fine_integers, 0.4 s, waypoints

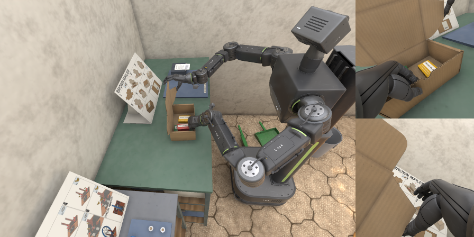R 679 -154 173, 70 17 -69, 71 -11 70, 69, tips 8 -1 105, 18 81 105, 3 81 105, -10 81 102, -24 82 89. L 526 32 59, -3 -40 -91, -100 9 -1, 0, tips 14 -35 104, 20 -45 106, 3 -44 105, -11 -42 102, -23 -41 92. Base. Camera 485 679 844, 14 -65 -75, -99 -9 -10
67895,-15432,17340,18542,17811,9458,6894,812,-95,10453,1781,8058,10536,343,8060,10512,-1021,8126,10192,-2360,8198,8895,52622,3163,5887,18940,-20812,4127,0,1427,-3463,10414,1972,-4533,10562,345,-4395,10516,-1066,-4200,10186,-2257,-4052,9174,0,0,0

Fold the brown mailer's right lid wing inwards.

64382,-11488,16816,20264,18513,9678,7061,1645,-228,10446,1726,8086,10563,343,8114,10512,-1025,8116,10192,-2360,8221,8906,52495,3073,5412,18914,-20783,4075,14,1330,-5571,9412,1673,-3041,9864,371,-3966,10342,-1030,-4004,10097,-2330,-4040,9150,-9,0,4
